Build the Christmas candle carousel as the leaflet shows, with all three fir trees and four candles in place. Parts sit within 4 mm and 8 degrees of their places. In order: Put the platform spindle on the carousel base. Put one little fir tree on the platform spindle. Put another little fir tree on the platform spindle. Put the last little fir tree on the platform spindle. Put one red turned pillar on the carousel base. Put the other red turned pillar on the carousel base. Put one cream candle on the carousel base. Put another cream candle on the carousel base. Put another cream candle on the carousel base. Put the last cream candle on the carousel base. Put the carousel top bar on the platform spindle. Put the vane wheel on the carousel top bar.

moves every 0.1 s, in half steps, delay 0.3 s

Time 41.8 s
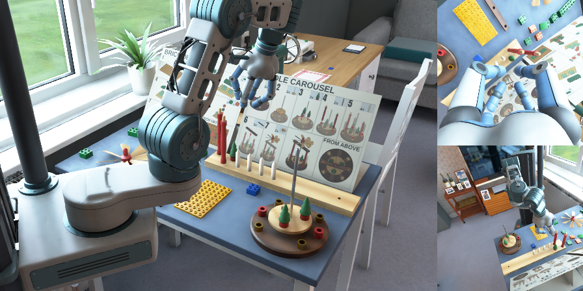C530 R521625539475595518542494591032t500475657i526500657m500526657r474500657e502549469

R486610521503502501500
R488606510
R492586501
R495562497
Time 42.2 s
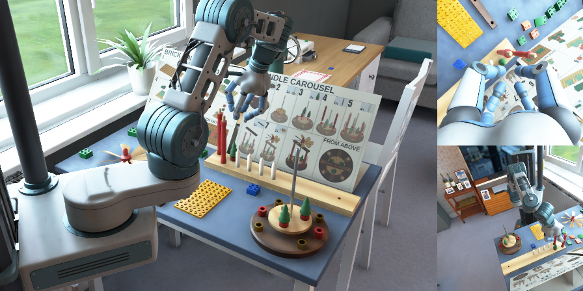C530 R517644549472594520544495589032t500475657i526500657m500526657r474500657e504555479

R497538497
R497518499
R500506500
R500502500
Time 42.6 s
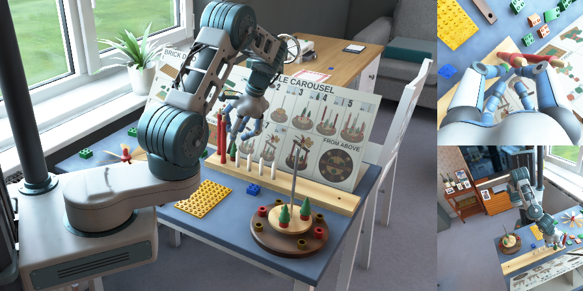C530 R516660550472594520545494589032t500475657i526500657m500526657r474500657e506560484

hold
R500500500
hold
hold
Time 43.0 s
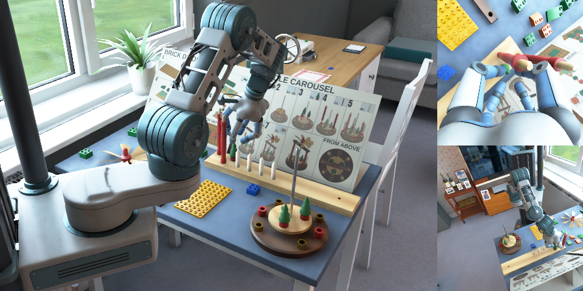C530 R515662550473594520545494589032t500475657i526500657m500526657r474500657e506561485

R499514498500502500500
R497530499501502497500
R497538499
R497536499
R496534499
R496528499t500505500i496500500m500495500r505500500
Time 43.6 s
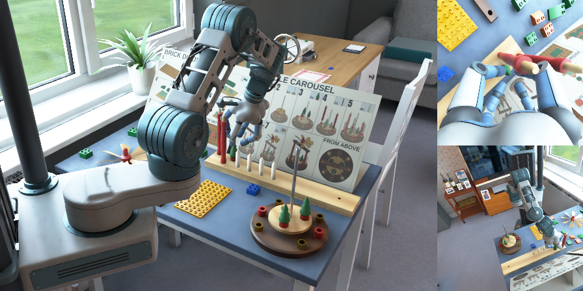C530 R515665550473594521546493589032t500475657i526500657m500526657r474500657e506561486

R498518501
Rt500505500i496500500m500495500
R500502500t500505500i496500500m500495500r505500500
Rt500505500i496500500m500495500r505500500
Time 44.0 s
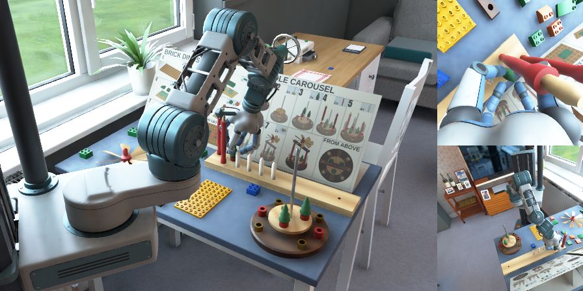C530 R515672550474594521546493589030t500476657i525500657m500525657r475500657e507564488

Rt500505500i496500500m500495500r505500500
Rt500505500i496500500m500495500r502500500
Rt500504498i494500497m500494497r506500497
Rt500508495i487500493m500487492r513500493
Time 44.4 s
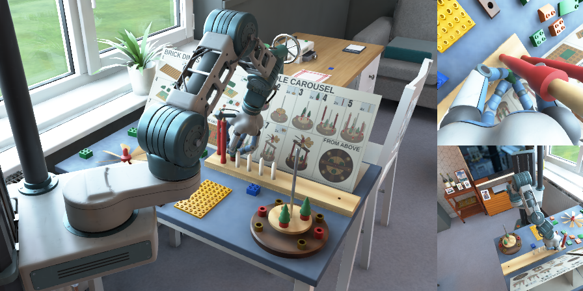C530 R514673550474594521546493589017t500483658i520500657m500519657r481500657e508565489

Rt500511493i482500490m500481489r518500490
Ri484500491r514500492
Rr511500494
hold
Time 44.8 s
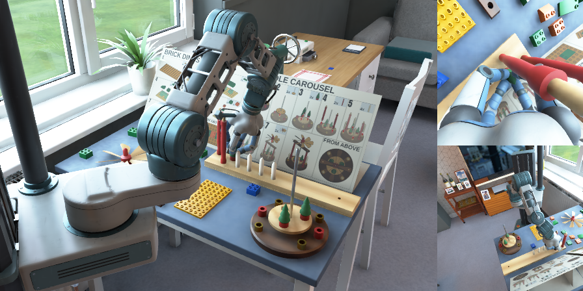C530 R515673550474594521546493589012t500485657i518500657m500517658r485500656e508565488

hold
R502478499
R504456499
R504446499
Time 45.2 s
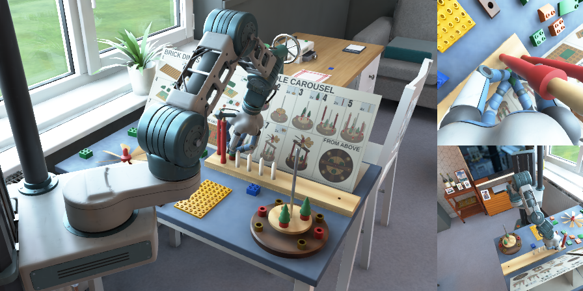C530 R515673550474594521546493589011t500487656i517500656m500516657r487500655e508565488

R504452501
R503472501t500507497i485501492m501483490r509501496
R501490502
hold
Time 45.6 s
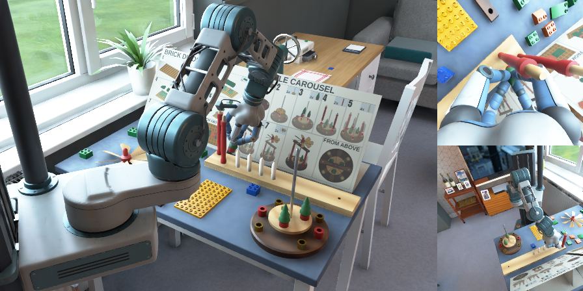C530 R515664550474594521546492589008t500488655i516500656m500515657r488500655e506561486

R500500500t500507496i485501492m501484491r509501495
R503498497500502500500i485501492m502484491r509501495
R512488490499510498500i485501492m502484491r509501495
R523476480499520496500i485501491m502484490r509501495
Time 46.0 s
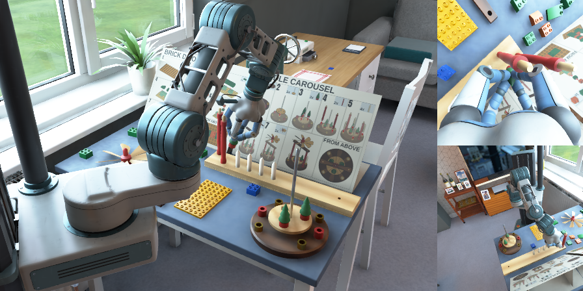C530 R515662550474594521546493589009t500487656i516500656m500515656r488500655e506560485

R533464471498528494500i485501491m502483490r509501495
R541460464496534493500i485501492m502483491r508501496
R542460459493536492500i485501492m502483491r508501496
R538462454493538492500i485501492m502483491r508502496
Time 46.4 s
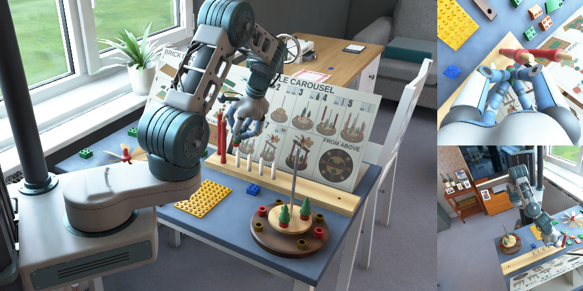C530 R519658547478595523554492584009t500488655i516500656m500516656r488500655e505557482

R534468443493538492500i485502492m502483490r508502496
R533474433493536492500i485502492m502483490r508502496
R529482426494536494500i485502492m502482490r508502496
R526486416492536494500i485502491m503483490r508502495
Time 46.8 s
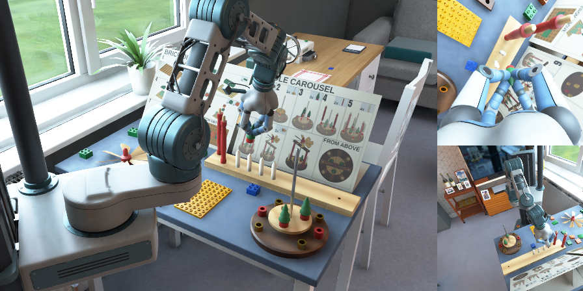C530 R528650538490597524575491566009t500488655i516500656m500516656r488500655e501551473

R523492407490536495500i484502491m503483490r508502495
R521496401490536495500t501507497i484502491m503483490r508502496e481484441
R519502402491536497500i484502491m503483490r508502496
R518504406491536497500i484502491m503483490r508502496
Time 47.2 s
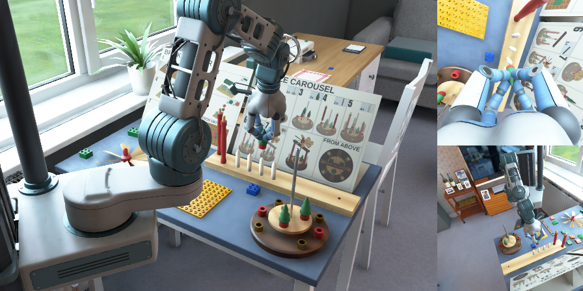C530 R534646520501598520589490544009t500488655i516500656m500515656r488500655e496545461

R516506417491538497500t501507496i484502491m503483490r508502496
R512508427491538497500t501507496i484502491m503483490r508502496
R511512436489536497500t501507496i484502491m503483490r507502496
R510516446489536499500t501506497i484502491m503482490r507502497
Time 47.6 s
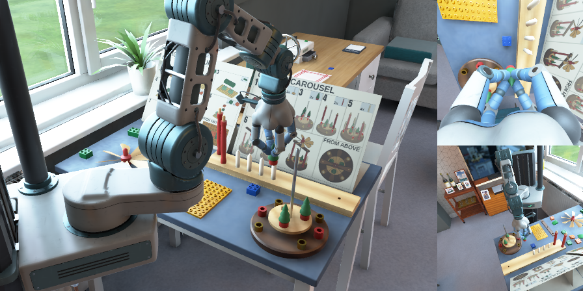C530 R538647500509599513598489519009t500487656i516500656m500515656r487500655e492542449

R509518457489536499500t501506497i484502491m503482490r507502497
R507520462489536499500t501506497i484502491m503482490r507502497
R506524467490536501500t501506497i484502491m503482490r507502497
R505528471490534501500t501506497i484502491m503482490r507502497
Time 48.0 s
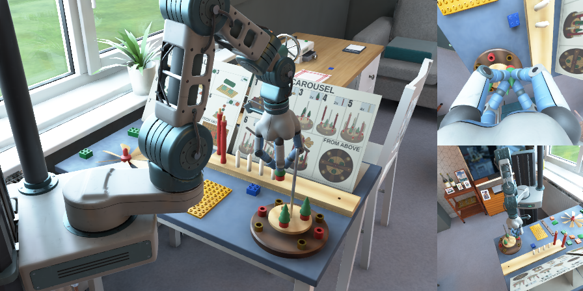C530 R541650486512599503599488492009t500487655i516500656m500515656r487500655e490541446

R505530477492528501500t501506497i484502491m503482490r507502497
R504528486494518500500t501506497i483502491m503482490r507502497
R502520493498508501500t501506497i483502491m503482490r507502497
R501512497500502500500t501506497i483502491m503482490r507502497
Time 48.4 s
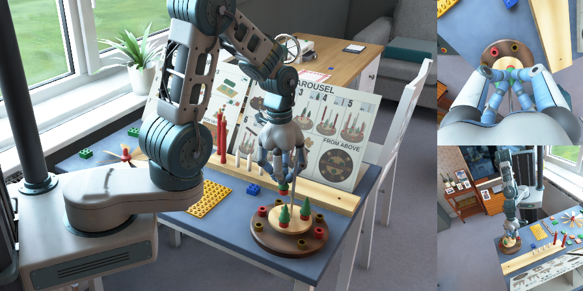C530 R542655479511599493594488468009t500487656i516500656m500515656r487500655e493542450

R499508498t501506497i484502491m503482489r507502496
Rt501506497i484502491m504482489r506502496
Rt501506497i484502491m504482489r506503496
Rt501506497i484502491m504482490r506503497
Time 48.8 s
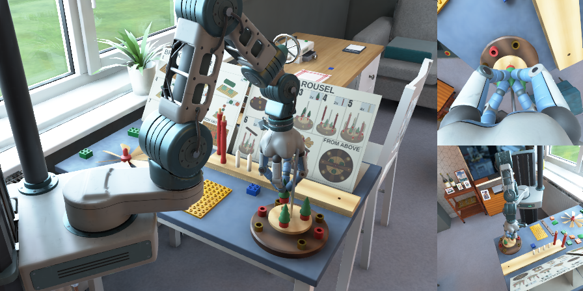C530 R543659477510599491592487462009t500487656i516500656m500515656r487500656e496543453

Rt501506497i483502490m504482489r506503497
Rt501506497i483502490m504482489r506503497
R500500500t501506497i484502490m504482489r506503497
R499504503t501506497i484503491m504482489r506503497
R497508503t501506497i485503491m504482489r506503497
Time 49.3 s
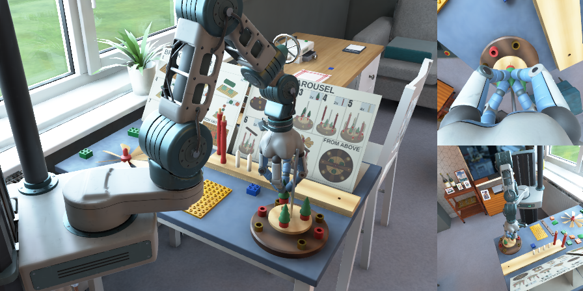C530 R542660477510599491592487462009t500487656i516500656m500515656r487500655e496543453

R497508503t501506497i484503491m504482489r506503497
R499508503t501506497i484503491m504482489r506503497
R498508501t501506497i484503491m504482489r506503498
R498510501t501506497i484503491m504482489r505503498
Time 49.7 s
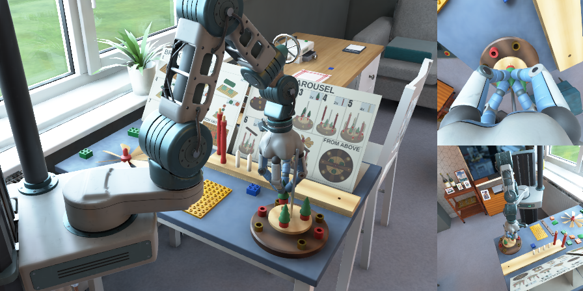C530 R542660478510599491592487463009t500487656i516500656m500515656r487500655e497544453

R498510501t501506497i484503491m504482489r505503498
R500510500t501506497i484503491m504482489r505503497
R500510500t501506497i484503491m504482489r505503497
R500510500t501506497i484503491m504482489r505503497
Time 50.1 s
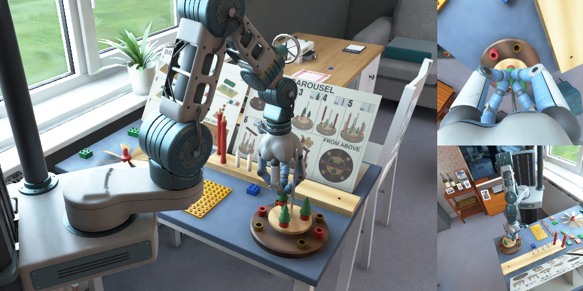C530 R542662478510599491592487462009t500487656i516500656m500515656r487500655e498544455

R500510500t501506497i484503491m504481489r505503498
R500508500t501505498i484503491m504481489r505503498
R500506500t501505498i484503491m504481489r505503498
R500504500t501504498i487502493m503486492r504502498
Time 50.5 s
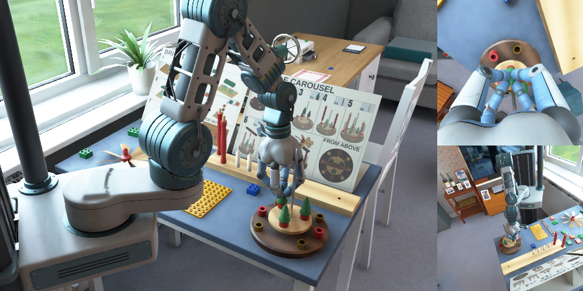C530 R542665478510599491592487462009t500487656i516500656m500515656r487500655e499545456

Rt500502499i496501498m501495498r501501499
Rt500499500i501500500m500501500r499500500
Rt500497500i503500500m500503500r497500500
Rt500496500i504500500m500504500r496500500
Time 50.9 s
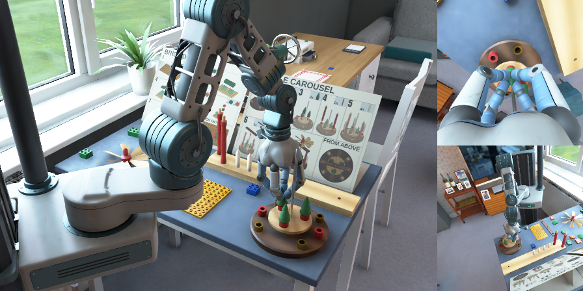C530 R542666478510599491592487462009t500487656i516500656m500515656r487500655e500545457

hold
Ri500500499
Rt500497501i500500501r497500501
Rt500496501i501500501m500502500r496500501
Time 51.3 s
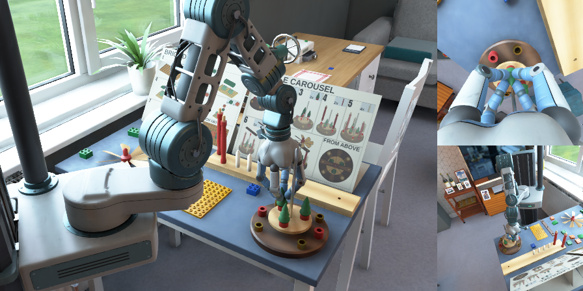C530 R542666478510599491592487463015t500484656i519500656m500518656r484500655e500545457

Rt500496501m500502501r496500502
Ri502500501
Rr498500501
Rt500499500
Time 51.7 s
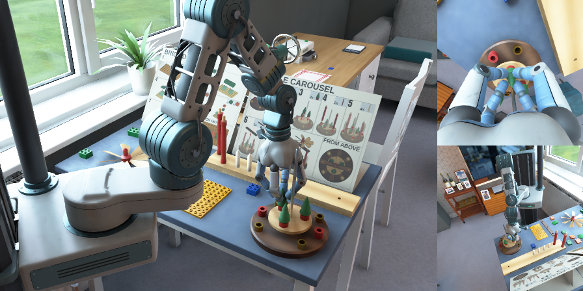C530 R542666478510599491592487463021t500481657i520500656m500521657r481500656e500545457

R500496500t500496500i504500500m500503500r496500500
R500476500
R498454501i503500500
R494448508500496500500
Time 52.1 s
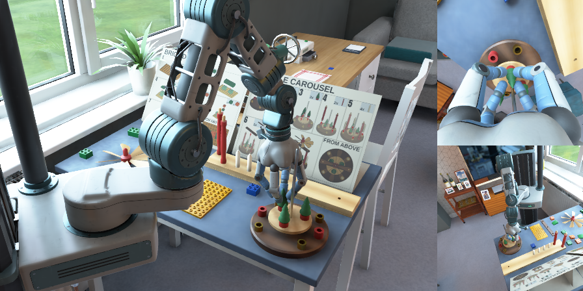C530 R542666478510599491592487463025t500478657i522500657m500522658r478500657e500545457

R488454521501488502500
R479452540501476504500
R473444553501468504500
R469442560501466504500
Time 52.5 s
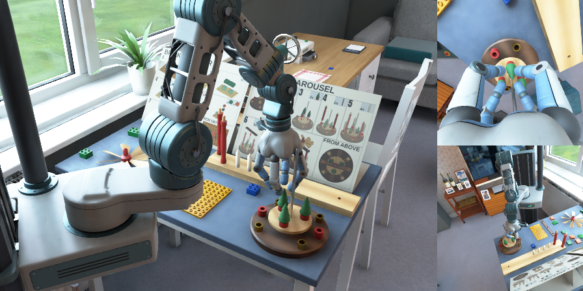C530 R541658479511599491592487464031t500474657i525500657m500525657r475500657e495543453

R466444563501464504500
R465448568501464504500
R462452571501464504500
R459458576501462504500
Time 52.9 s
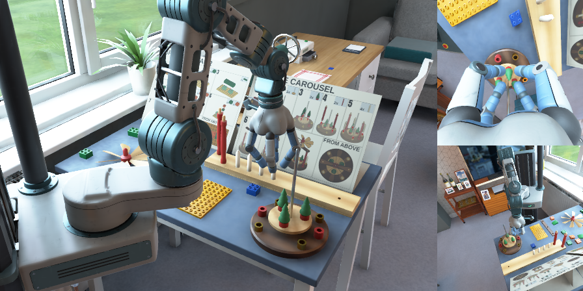C530 R536647489510599494598489484032t500474657i525500657m500525657r474500657e488541451

R456462579502462506500
R453468584502464506500
R453474589499464504500
R451480589499464504500
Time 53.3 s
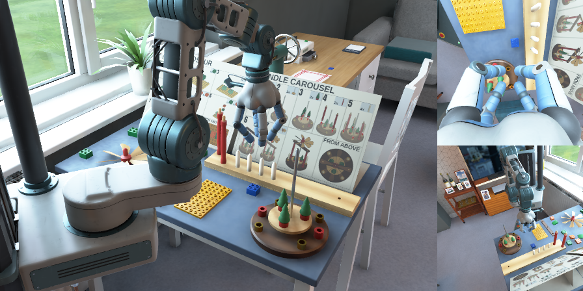C530 R528636505509600498599492511032t500474657i525500657m500525657r474500657e484540453

R451484589501464504500
R453492582501464504500
R457500577499464504500
R466512565499464504500
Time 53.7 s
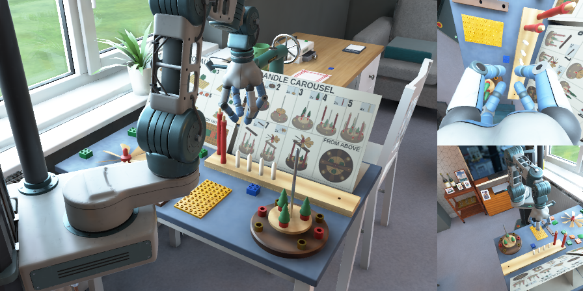C530 R517630523505600500592495538032t500474657i525500657m500525657r474500657e483541463

R473522553499464504500
R482530535501472504500
R488530523501482502500
R495520510
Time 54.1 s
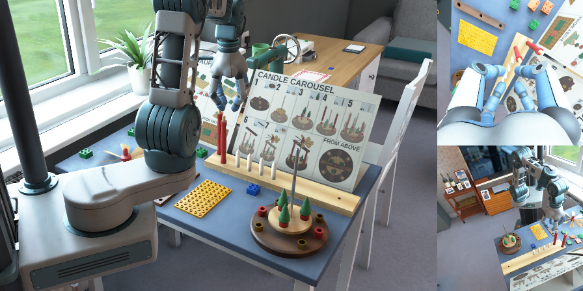C530 R508630540502600500579498561032t500474657i525500657m500525657r474500657e482544475

R499508503
hold
R502502499
hold
